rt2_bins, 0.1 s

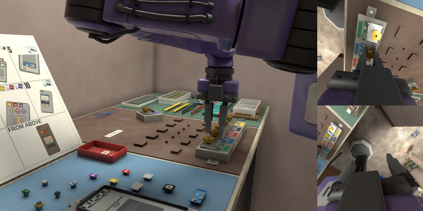R 338 -257 308, 0 0 -100, 0 -100 0, 94. L 359 114 51, 0 0 -100, 77 64 0, 23. Base. Camera -159 587 252, 84 -50 -21, -50 -86 3

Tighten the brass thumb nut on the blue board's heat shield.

0 128 128 128 128 128 128 0 128 128 128 128 128 128 222 128 128 128
